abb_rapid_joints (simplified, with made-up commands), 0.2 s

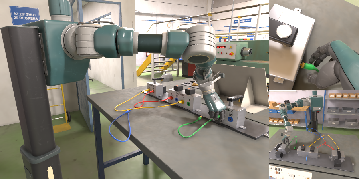R joints 87 59 -115 78 -109 70 -28, 567 -444 51, 36 16 -92, -43 -85 -31, 22, tips 14 29 124, 24 65 126, 6 66 126, -10 40 66, -21 39 59. Torso joints 804. Base. Camera -296 -661 415, 73 63 -26, 65 -76 -2
MoveAbsJ [87.3,58.9,-115.4,78.5,-109.3,70.2,-28.0], v10, fine, tool0;
g_MoveTo 21.6;
Set_thumb [14.2,28.8,124.1];
Set_index [23.7,65.2,125.6];
Set_middle [5.8,65.6,125.7];
Set_ring [-9.7,40.3,65.9];
Set_little [-21.0,39.3,59.4];
Set_torso [804.4];
Set_base [0.0,0.0,0.0];

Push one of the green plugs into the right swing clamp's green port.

MoveAbsJ [87.5,59.5,-115.4,78.9,-109.7,69.6,-29.9], v20, fine, tool0;
g_MoveTo 20.0;
Set_thumb [15.2,29.8,124.1];
Set_index [23.7,63.2,124.6];
Set_middle [5.8,64.6,124.7];
Set_ring [-9.8,40.5,65.5];
Set_little [-20.8,39.3,59.6];
Set_base [0.1,0.0,0.0];
